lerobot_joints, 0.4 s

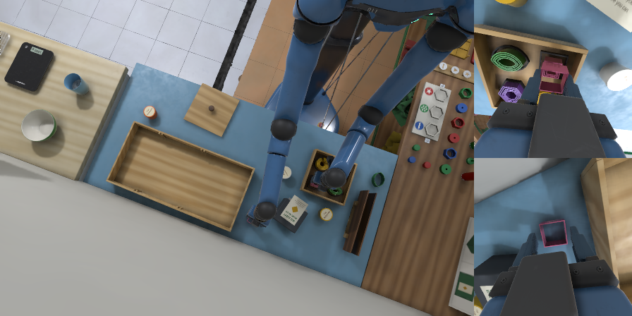R joints 8 46 43 -5 -74 20, 727 -330 56, 23 -12 -97, -46 -89 0, 64. L joints -30 30 75 0 -105 13, 540 -50 76, 0 0 -100, -30 -95 0, 44. Torso joints 731. Base. Camera 647 -421 1371, -15 -1 -99, -6 100 0
{"right_j1.pos": 8.4, "right_j2.pos": 45.7, "right_j3.pos": 42.6, "right_j4.pos": -5.0, "right_j5.pos": -74.1, "right_j6.pos": 19.6, "right_grip.pos": 68, "left_j1.pos": -30.1, "left_j2.pos": 30.3, "left_j3.pos": 75.2, "left_j4.pos": -0.1, "left_j5.pos": -105.4, "left_j6.pos": 12.8, "left_grip.pos": 47, "t1.pos": 731.0, "forward.pos": 0.0, "left.pos": 0.0, "turn_left.pos": 0.0}

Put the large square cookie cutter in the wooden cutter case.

{"right_j1.pos": 8.4, "right_j2.pos": 46.4, "right_j3.pos": 38.3, "right_j4.pos": -5.2, "right_j5.pos": -70.5, "right_j6.pos": 20.5, "right_grip.pos": 68, "left_j1.pos": -29.9, "left_j2.pos": 29.7, "left_j3.pos": 72.5, "left_j4.pos": -0.1, "left_j5.pos": -102.2, "left_j6.pos": 12.7, "left_grip.pos": 37, "t1.pos": 731.0, "forward.pos": 0.0, "left.pos": 0.0, "turn_left.pos": 0.0}
